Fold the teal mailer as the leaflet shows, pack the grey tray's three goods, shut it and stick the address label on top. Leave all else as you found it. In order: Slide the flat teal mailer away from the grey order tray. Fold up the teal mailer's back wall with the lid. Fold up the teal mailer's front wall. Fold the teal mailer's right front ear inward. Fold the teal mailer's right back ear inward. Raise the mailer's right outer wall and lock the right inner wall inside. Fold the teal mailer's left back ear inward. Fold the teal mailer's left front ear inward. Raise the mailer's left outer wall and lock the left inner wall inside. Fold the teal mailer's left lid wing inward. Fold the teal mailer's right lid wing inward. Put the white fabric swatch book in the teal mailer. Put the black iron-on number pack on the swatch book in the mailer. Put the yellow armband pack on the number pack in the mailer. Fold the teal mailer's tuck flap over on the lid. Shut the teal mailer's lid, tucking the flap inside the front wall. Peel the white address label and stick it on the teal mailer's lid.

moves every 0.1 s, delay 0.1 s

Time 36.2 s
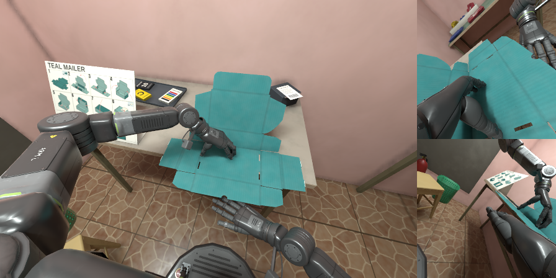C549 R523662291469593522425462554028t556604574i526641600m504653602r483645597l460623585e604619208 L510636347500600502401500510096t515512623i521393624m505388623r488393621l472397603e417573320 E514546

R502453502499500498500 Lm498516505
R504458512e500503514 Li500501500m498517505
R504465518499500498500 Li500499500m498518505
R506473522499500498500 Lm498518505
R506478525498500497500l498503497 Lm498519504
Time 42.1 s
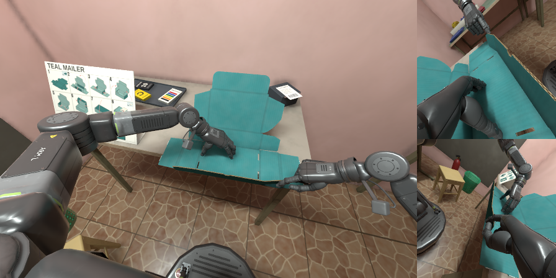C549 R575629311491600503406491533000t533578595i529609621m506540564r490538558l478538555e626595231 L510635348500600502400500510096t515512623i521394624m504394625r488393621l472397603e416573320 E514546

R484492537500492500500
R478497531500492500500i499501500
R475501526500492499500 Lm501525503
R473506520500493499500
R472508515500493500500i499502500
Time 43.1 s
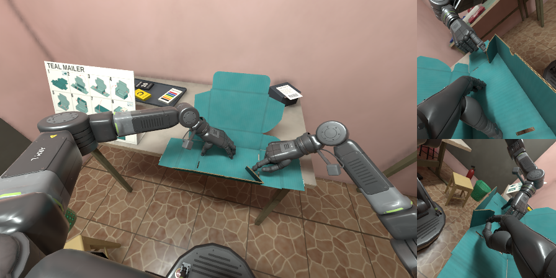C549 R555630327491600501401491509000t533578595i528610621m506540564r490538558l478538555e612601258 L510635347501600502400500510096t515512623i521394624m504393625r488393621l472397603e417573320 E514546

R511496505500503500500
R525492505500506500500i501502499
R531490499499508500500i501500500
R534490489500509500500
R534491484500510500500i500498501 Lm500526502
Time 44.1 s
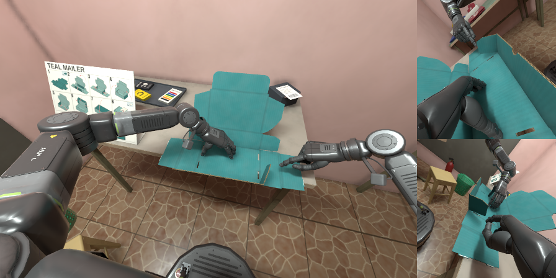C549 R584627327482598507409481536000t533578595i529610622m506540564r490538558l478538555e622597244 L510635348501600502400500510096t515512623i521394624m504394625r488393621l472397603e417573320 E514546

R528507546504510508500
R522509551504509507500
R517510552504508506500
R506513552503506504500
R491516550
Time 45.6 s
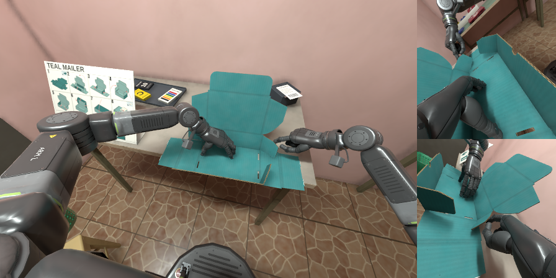C549 R576627343488599512430483569000t533578595i528609621m506540564r490538558l478538555e617599251 L510635347501600502401500510096t515512623i521394624m504394625r488393621l472397603e416573320 E514546

R460497488492518494500
R462501494492518495500
R464504500494518497500
R468505505495518498500
R473505509497517498500
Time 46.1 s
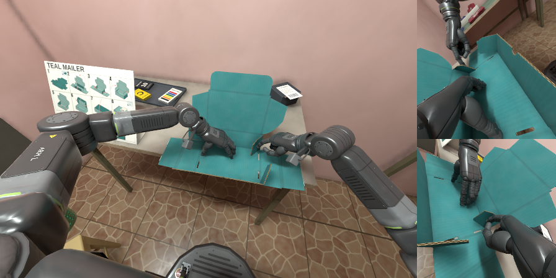C549 R559627339498600503452496588000t533578595i528609622m506540564r490538558l478538555e614601254 L510635347501600502401500510096t515512623i521394624m504393625r488393621l472397603e417573320 E514546

R479505512497515499500
R493502505499505500500i501502499
R510498496501492500500
R521495492503486501500
R523495494503486502500
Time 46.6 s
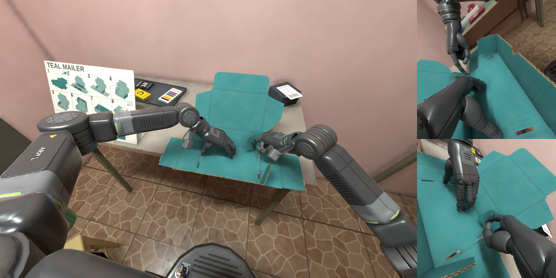C549 R556628340499600502460498591000t533578595i530610621m506540564r490538558l478538555e609604258 L510635347501600502401501510096t515512623i521394624m504393625r488393621l472397603e417573320 E514546

R521495498503488502500
R520496499503488502500 Lm501525502
R521498502503488502500i499500500
R522499505504488503500
R523500508504488503500
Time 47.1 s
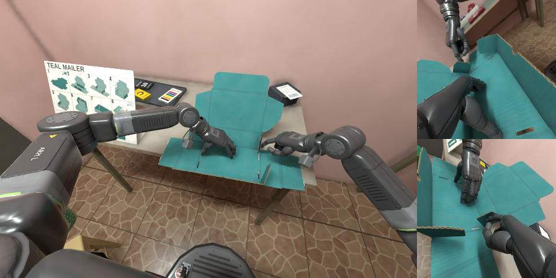C549 R566626339495600506442492581000t533578595i529610621m506540564r490538558l478538555e617600251 L510635347501600502400500510096t515512623i521394624m504393625r488393621l472397603e417573320 E514546

R522499509505489504500
R515500507504492503500
hold
R501500502
hold
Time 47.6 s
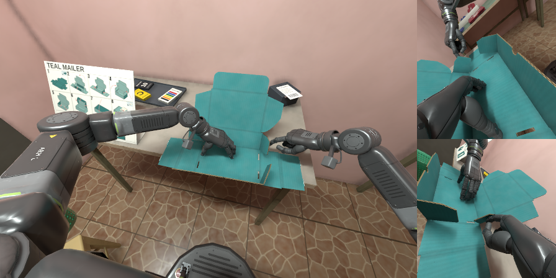C549 R573626342489599512433484572000t533578595i529610621m506540564r490538558l478538555e619598249 L510635347501600502400500510096t515512623i521394624m504394625r488393621l472397603e416573320 E514546

hold
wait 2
R498500500
R498501499
hold
hold
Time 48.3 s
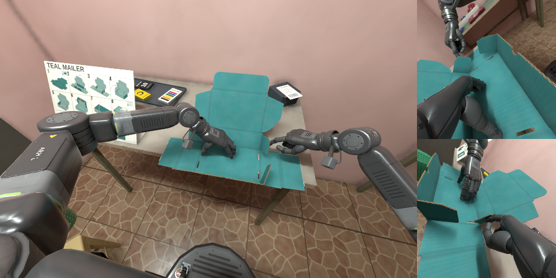C549 R573626341489599511433484572000t533578595i529610621m506540564r490538558l478538555e619598249 L510635347501600502400500510096t515512623i521394624m504394625r488393621l472397603e417573320 E514546

hold
R509502482502497502500
R519504462504494504500
R527506448505493506500
R527505446506493507500
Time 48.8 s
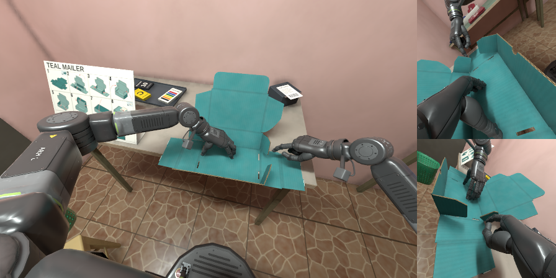C549 R578627332486598514430480568000t533578595i529610621m506540564r490538558l478538555e622598241 L510635347501600502401501510096t515512623i521394624m504394625r488393621l472397603e417573320 E514546

R526506448506493507500
R526507450506494507500
R527512457506498508500
R528518464507504509500
R529524473509510509500
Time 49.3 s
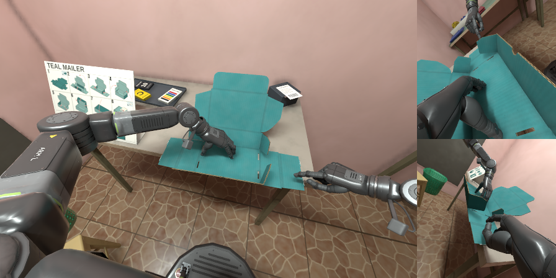C549 R590631310473593523429464560000t533578595i529610621m506540564r490538558l478538555e630590213 L510635348501600502400500510096t515512623i521394624m504394625r488393621l472397603e416573320 E514546

R529529479509513509500
R525536484508515508500
R517541489507514507500
R503543497504510504500
R491541504502506502500
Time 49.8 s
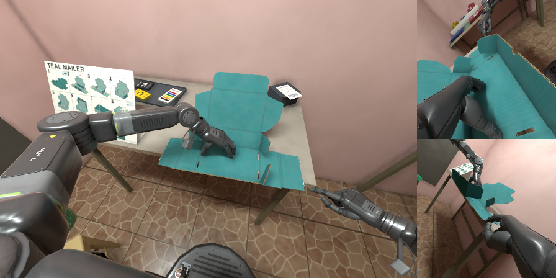C549 R601646301467584542448446567000t533578595i529610621m506540564r490538558l478538555e620598195 L510635348500600502400500510096t515512623i521394624m504394625r488393621l472397603e416573321 E514546

R482531510500503501500 Lm501524503
R479518510500502500500e491512506
R485494508e504496501
R493473504
R498460503500498500500
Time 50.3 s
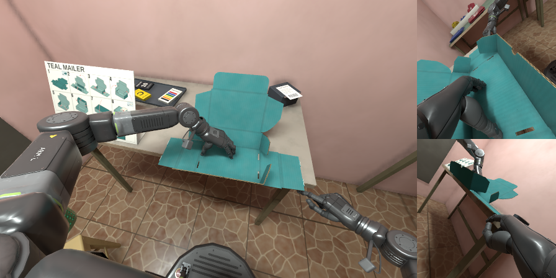C549 R595654304468584545452445568000t533578595i529610621m506540564r490538558l478538555e613607196 L510635348500600502400500510096t515512623i521394624m504393625r488393621l472397603e417573320 E514546

R497458505500495500500
R494459512500491500500
R491458520499488500500e522482525 Lm501525502
R487458526499487499500
R483459527498486498500
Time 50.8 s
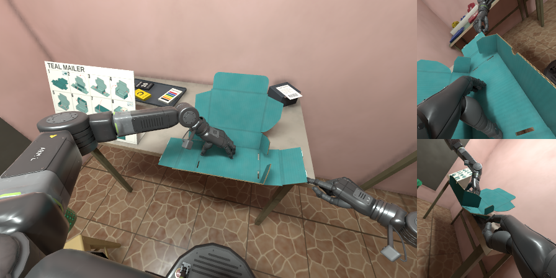C549 R592634309464584541444445562000t533578595i528609621m506540564r490538558l478538555e622598199 L510635348500600502400500510096t515512623i521394624m504393625r488393621l472397603e416573321 E514546

R479462528497486497500
R476465528497486497500
R474470529497487497500
R473474528497487497500
R473478528498487496500
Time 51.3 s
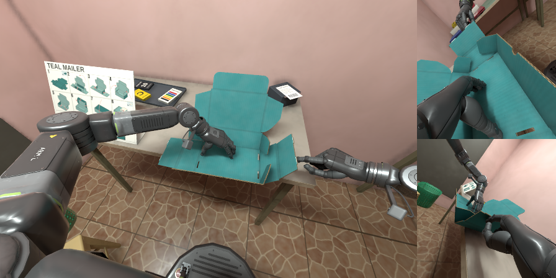C549 R582618321460587528429451550000t533578595i529609621m506540564r490538558l478538555e627595220 L510635348500600502400500510096t515512623i521394624m504394625r488393621l472397603e416573320 E514546

R471482528498488496500i501502500 Lm501525503
R470486526498492496500
R469490524498496496500
R469496522498498495500i500502499
R469501523497500494500
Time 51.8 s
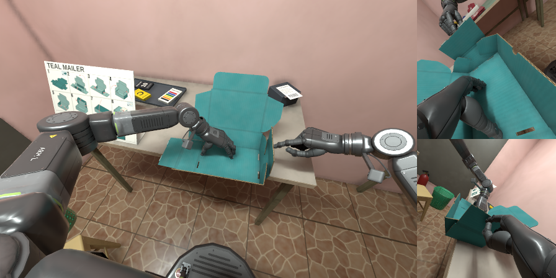C549 R569612332462591519419458541000t533578595i530610622m506540564r490538558l478538555e623596241 L510635347501600502400500510096t515512623i521394624m504393625r488393621l472397603e416573320 E514546

R470504523496500492500
R471505523496501491500i499502499
R472507521495500490500i499501499
R475509518495500489500e487491530
R481513512494500489500
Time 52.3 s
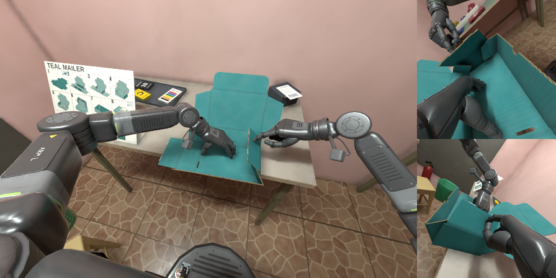C549 R556614341474596512414471543000t533578595i529610621m506540564r490538558l478538555e617595257 L510635347501600502400500510096t515512623i521394624m504393625r488393621l472397603e417573320 E514546

R489516506495501489500i499501500
R498516501496501492500 Lm501525502
R506513500498500495500
R511510499i498497502
R513508498i498496502
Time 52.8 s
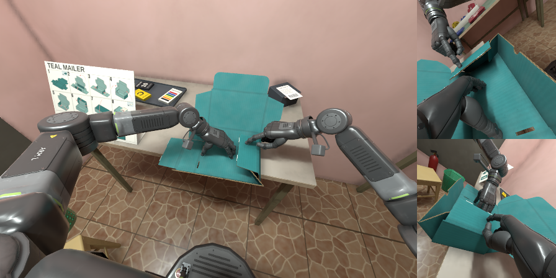C549 R554620343486599507412484544000t533578595i530617618m506540564r490538558l478538555e614593264 L510635348501600502400500510096t515512623i521394624m504393625r488393621l472397603e417573320 E514546

Ri498493503
R505505500i498490504
Ri498489505
Ri498488505
Lm500526502
Ri498487506 L493513498498500508500
Ri498485506 L495506498498500505500
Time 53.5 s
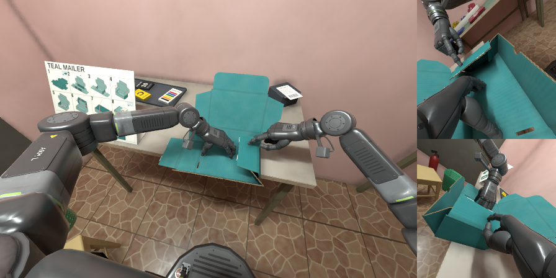C549 R557621343485599507412484544000t533578595i529618617m506540564r490538558l478538555e615593262 L510635348501600502400500510096t515512623i521394624m504393625r488393621l472397603e417573320 E514546

Ri498484506 L498498499498500503500
Ri498482506 L501491499498500501500
Ri498483506 L500481497499496499500m501510501
Ri497482506 L495470493500489498500m500492501
Ri497482506 L487465489501482498500m500482500
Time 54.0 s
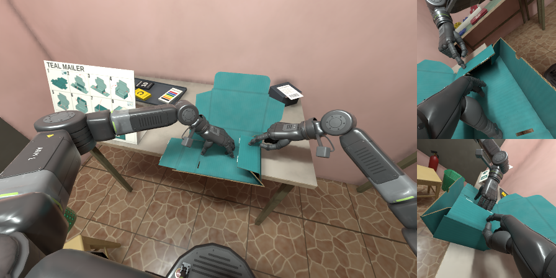C549 R557620342485599507412483544000t533578595i530614619m506540564r490538558l478538555e615593261 L510631346502600500400502507092t515512623i521394624m505418628r488393621l472397603e416572319 E514546

Ri497482506 L484464487500479498500m499482499
Ri497481506 L486466487500479497500m500485497e473480488
L492470486501479497500
Ri497482505 L500478484502479497500
L508486481503480496500
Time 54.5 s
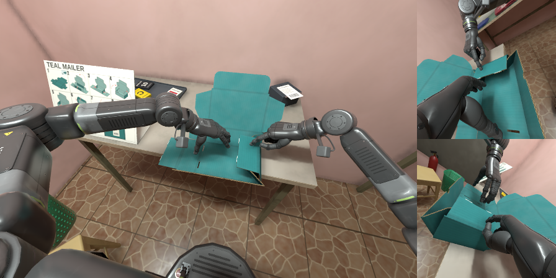C549 R557620342485599507412483544000t533578595i529609622m506540564r490538558l478538555e615593261 L505615340506600503404507474096t515512623i521394624m504395625r488393621l472397603e404563314 E514546

Ri498484504 L515491480504480496500
L519494479505480495500
L522496479506479495500
L522497479506479495500
Ri498485503 L523496480506479495500
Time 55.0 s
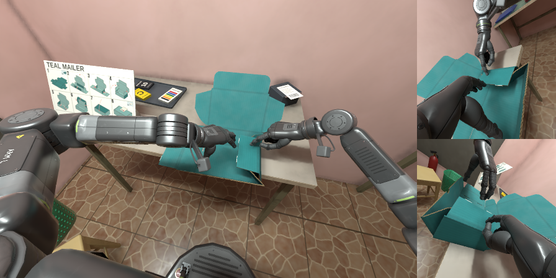C549 R557620342485599507412483544000t533578595i528608622m506540564r490538558l478538555e615593262 L512612331511598514418516445096t515512623i521394624m504394625r488393621l472397603e406567315 E514546

Ri498486503 L524496481506480495500
L524497481506480495500e550521515
Ri499487503 L525497481505480496500
L524499483505480496500
Ri499488503 L524502485505482496500
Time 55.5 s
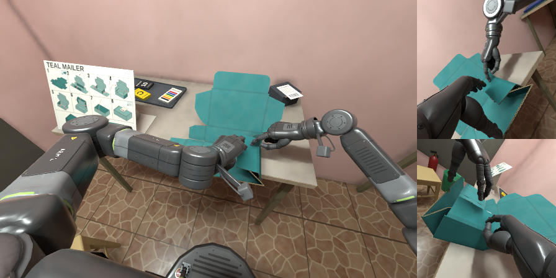C549 R557620342485599507412483544000t533578595i528608622m506540564r490538558l478538555e615593262 L523610323512596526442528424096t515512623i521394624m504394625r488393621l472397603e426578321 E514546

R503505498499500497500 L521512490504485497500
L518524497503491498500
Ri499488503 L512530502502495500500e513515494
L505528503
R501500499500500499500i499489503 L501518501500500500500
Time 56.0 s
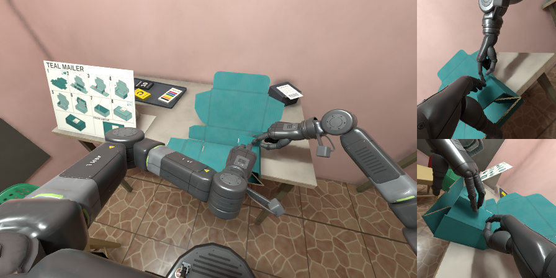C549 R557620342485599507412483544000t533578595i529608622m506540564r490538558l478538555e615593262 L531619321510594533458534416096t515512623i521394624m504394625r488393621l472397603e445588321 E514546

R500493499501500501500 L500509500
R501487499500501503500
R504484497499504505500i499493502 Lm500501501
R509485494495507506500i501508498
R514490489492510507500i501511497
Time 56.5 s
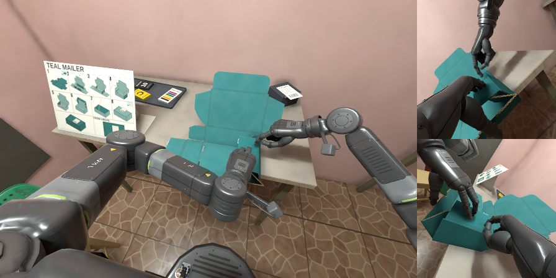C549 R558616342481598507414480547000t533578595i527597625m506540564r490538558l478538555e616593261 L531622321511593534457535417096t515512623i521394624m504392625r488393621l472397603e445590320 E514546

R518493487489512508500i501511497 Lm500502501
R520496486488513508500i500506498
R519496485487513508500
R518495485487513508500 Lm501503501
R518494486487513508500
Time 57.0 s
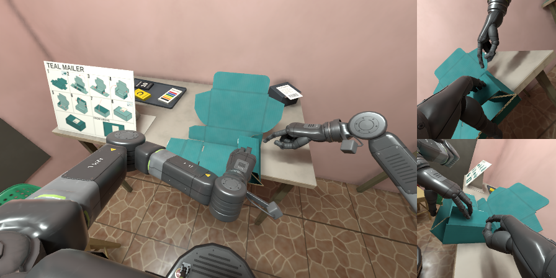C549 R566614335468595495428480567000t533578595i528610621m506540564r490538558l478538555e621592253 L531622321511593534457535417096t515512623i521394624m503392625r488393621l472397603e445590320 E514546

R519493486488513508500
R518494486488513508500 Lm501504501
R517494486488513507500
R513494489490511506500
R507496494494506503500 Lm501504501
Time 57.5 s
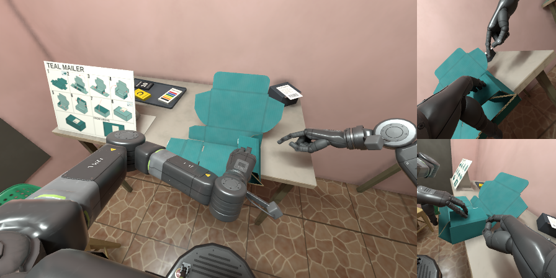C549 R574611328454588485447487584000t533578595i528610621m506540564r490538558l478538555e626590244 L531622321511593534457535417096t515512623i521394624m504393625r488393621l472397603e445590320 E514546

hold
hold
Lm501505501
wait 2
R499498499
R500498499
Lm501505501
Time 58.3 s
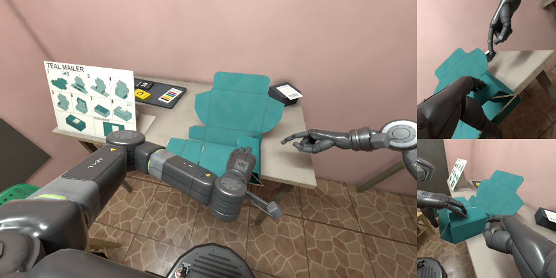C549 R575610328452586483450489586000t533578595i528610621m506540564r490538558l478538555e627589242 L531622321511593534458535417096t515512623i521394624m504393625r488393621l472397603e444590320 E514546

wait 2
Lm501506501
Rt499493508i499499501m500499504r500499501
Rt497473523i497498502m500500524r500496513l501498503
Rt490439531i494497502m499526552r499508544l501497526
Rt486428522i494496502m498559555r498540561l498520550 Lm501506502
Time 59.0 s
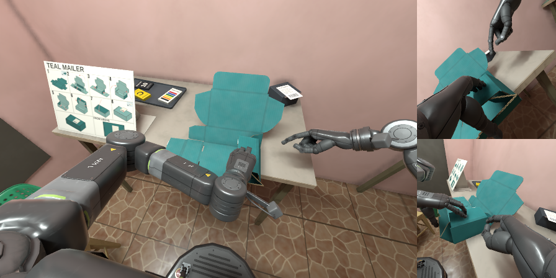C549 R575610327452586483450489586000t532571604i527610622m506538571r490536561l478537555e627589242 L531622321511593534458535417096t515512623i521394624m504393625r488393621l472397603e444590320 E514546

Rt486438507m499558535r498568548l493560546
Rt490462497m500538510l492564523
Rt495482496m500519500l497548497 L498502499
Rr499514498l500518493
Rt499497499r500507498l501508496 Lm501506501
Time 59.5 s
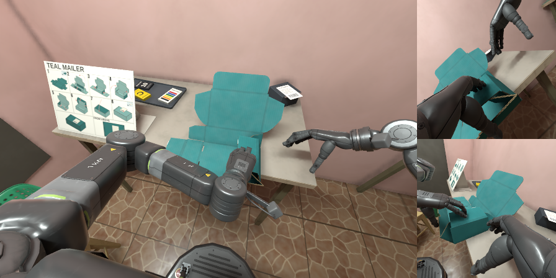C549 R575610327452586483450489586096t516491624i521606624m504600626r488600623l471596606e627589242 L531622321511593534458536417096t515512623i521394624m504393626r488393621l472397603e444590320 E514546

Rl500503498
hold
hold
Rl500500501
Rl500499501
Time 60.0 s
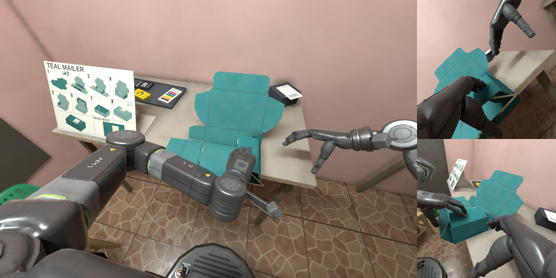C549 R575610327452586483450489586096t515488623i521606624m504606626r488607621l472604602e627589242 L531622321511593534458536417096t515512623i521394624m504394626r488393621l472397603e444590320 E514546

Rl500500501 Lm501506500
Ri500498501r500499500l500499500
R496505508496502503500t500502501m500499500 L500502498498498500500
R493514521490506506500t500501500i500497501m500500499l500499500 L501501498498495499500
R490523532485509509500r500497500 L503501497498492499500
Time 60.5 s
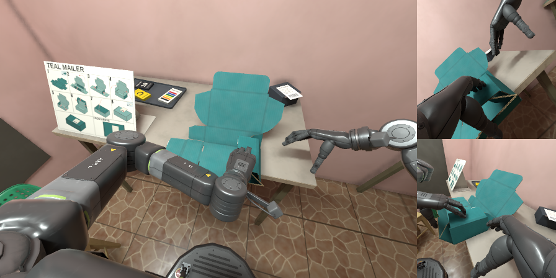C549 R575611329450585482451490587096t515488623i521604625m504605626r488606621l473600604e627589243 L532622321511593534459535416096t515512623i521394624m504393625r488393621l472397603e445590320 E514546

R490526537484510510500t500508502i499494501m500498500r500496500l499501500 L504502498498491499500
R490526537484510510500t500504501i500498500m500497500r500497500 L504502498498491499500
R490525537484510510500t500506502i500498501m500498501r500497500l499501500 L504502498498491498500m500506502
R488524536484510510500t500511502i500496501m500496500 L504501498498491498500
R486523534485510510500t500501500i500499500m500499500 L504501498498491498500
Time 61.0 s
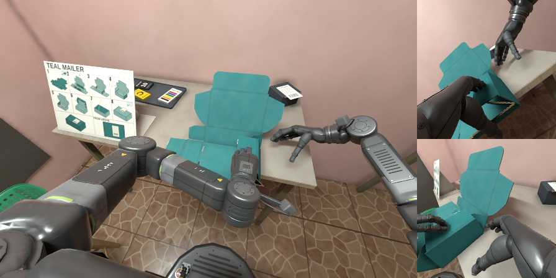C549 R570623346433568470465507594092t515495625i521600626m504603625r488601621l472600605e616594259 L534622321509593534473536411096t515512623i521394624m504393625r488393621l472397603e452594318 E514546

R475517527489510507500t500506501i500495500m500497500e478503523 L504501498498491499500e516504496
R460507517494511504500t500494498i500503499m500498500 L504502499498491498500i500503501r500501500l500501500e516504496
R460498504498510501500t500504500i500499500m500497500 L503501501498493499500t500498500i500504501m500502500r500503500
R474493494500507500500t500495499i500503499m500499500 L502499504496496500500t500492502i500507502m500503500r500506500l500502501
R490493489500504499500 L501497507t500480504i500513502m500508500
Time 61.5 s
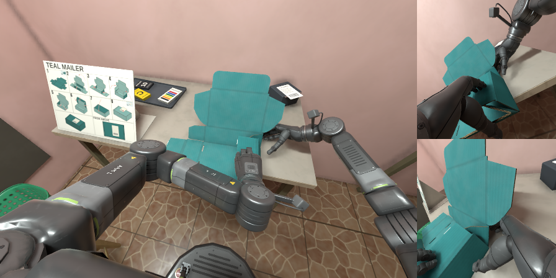C549 R556627355423558473479518596084t515499625i521597626m504599625r488600621l472599605e607597267 L536622320507594535486535407096t515511623i521397625m504394625r488395622l473401605e459596316 E514546

R495494489t500495499 L501495510497499500500t500469504i499518502m500511501r500505500l499501500
R496496489i500502500 L501495510t500479503i499513501m500508501r500506500l500502501
R497496490 L500496510t501490501i500508500m500504500r500507500l500503501
R497498489 L500496509500499500500t502494500i500506500m500502500
R497498489i500496501 L500496509502499500500t502491500i500506500m500502500r500504500l499501501
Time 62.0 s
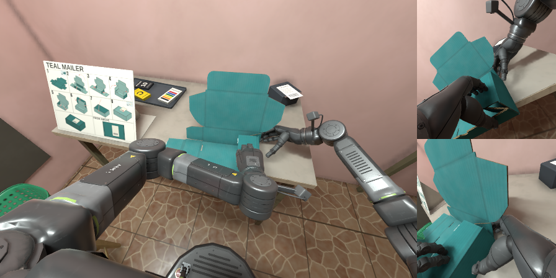C549 R554625350423558475482518597092t515494624i521604624m504599625r488600621l472599605e610598262 L537620324506595532487533406074t513496626i521410626m504404626r488405621l473406607e459595316 E514546

R496499488i500493502 L500496509502499499500t503486500i499506500m500503500r500503500l499500500
R496500488i500492502 L500497508t503485500i499506500m500504500r500503500
R496500491 L499498507t503484500i499507500m500504500r500503500l500501501
R498500494500500500500i500493501m500497500 L499499504500499500500t503486498i499507499m500505499r500504500l500503501
R497501496 L498500504496499498500t502486498m500504499r500504500l500504501
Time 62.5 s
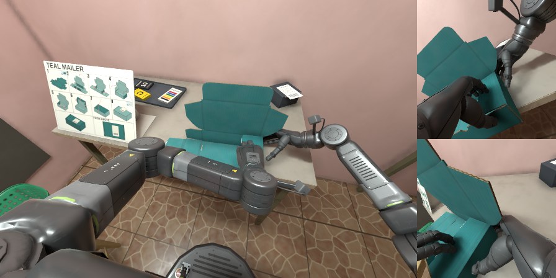C549 R553625347422558476483517597093t515494624i521602625m504602625r488600621l472599605e612599259 L538619327507594534488535407063t513490626i521416626m504409626r488410621l472407608e459594317 E514546

R495501497499501500500i500492502 L498502505490500495500t503484498i499507499m500504500r500504500l500504501
R494500498i500491502m500495501 L497503506485501494500t503484498i500508499m500505500r500506500l500503500
R493500498i500491502 L497504506485501495500t503489499i500505500m500503500l499502499e484502500
Ri500491502m500495501 L498504506486501495500t503494499i500502500m500501500e487501500
Ri500491502m500495501 L499504506486501496500t503497500i500499500m500498500
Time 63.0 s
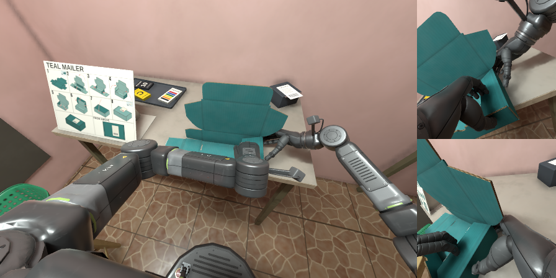C549 R552625347422558478485517597092t515494624i521601625m504601625r488600621l472599605e612599258 L537621328513598517489519402058t513490625i521421625m504415625r488417621l473418611e454596316 E514546

R496501497i501490502 L499506505486503495500t503499500i500497500m500497500
Rm500495501 L499510503486505493500t503499500i500496500l500499500
R496501498 L499513501487507491500t502499500i500495500m500498500r500499500l500498500
Ri500491502 L500514499487509491500i500495500m500501500r500498500l500497500
Rm501496500 L501514497488511491500t500502500i500490500m500497500r500491500l500492499
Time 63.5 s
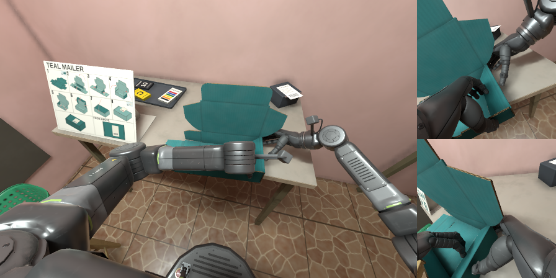C549 R552625347422558477485517597089t515494624i521598626m504598626r488600621l472599605e612599258 L538625328524597495483499402065t515495624i520419625m504412625r488417621l472415609e447598315 E514546

R498500498 L502512496489513492500t500503500m500498500r500494500l500494499
R498500498i500495501m501499500 L503509495492513493500t500503500i501490500m500495500r500492500l501496499
R497500498i500497500 L503504495495513495500t499502500m500499500r500499500l501498499
Ri500498500m500502500 L504502495498512497500t499504500i502490500m500496500r500494500l500495498
Ri500499500m499503500 L505501495499513498500t498504500i503490500m500496500
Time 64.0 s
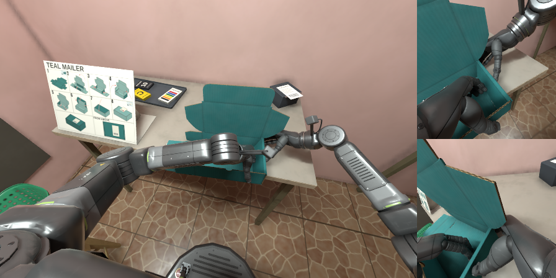C549 R552625347422558477484518597088t514493624i521595627m505596626r488600621l472599605e612599259 L539629326530593478466489407076t516500624i519409625m504408625r488409622l473408608e438600313 E514546

Rt503503501i500501500 L505501495499511498500
Rt505505502 L504501496i504491499e498496502
Rt507507503i500502500 Li505491499
Rt508509503 Lt499499500
Rt509510503i500503500 Li506491499
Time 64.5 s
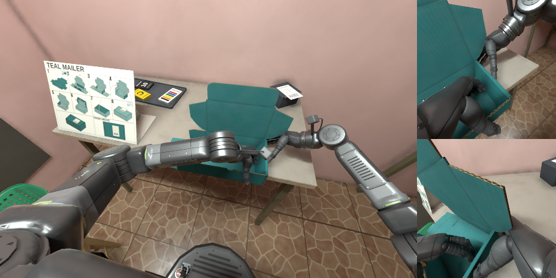C549 R553625347422558475483518597094t510489623i521597626m504599626r488600621l472599605e612599259 L540629326530592475456490411084t515504624i517406626m504405625r488404622l472404606e436599314 E514546

Rt510510502i500502499 Lt500498500
R494501500t511511502 L505501497i507491498
R492500501t511512502 L511502496498502500500
R490500501t512512503 L517502494t500498501i508491498
R487500501t513513503 L521502493497503500500i510491498
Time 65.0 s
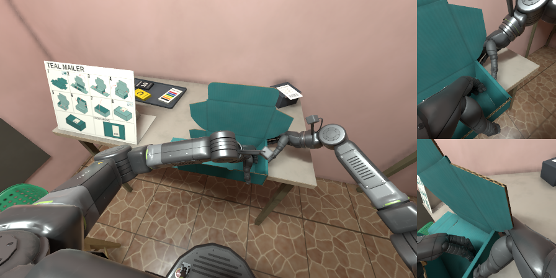C549 R553625347423558475482518597094t510490623i521599625m504599626r488600621l472599605e612599260 L541629326529592475457490410083t515503624i516406625m504405625r488404622l472404606e437599314 E514546

R485501501t515514503 L522503491496504500500i513490499
R484501501t517516504 L520504491494505500500i514489498
Rt519517504 L515504492494505501500i514490498
R486501500t520519504 L511502492494505500500t500498500i510496500m501501500r500502500
R487501499t521521504 L508502492495506499500t501494501i506503502m501502501r500506500l500504502
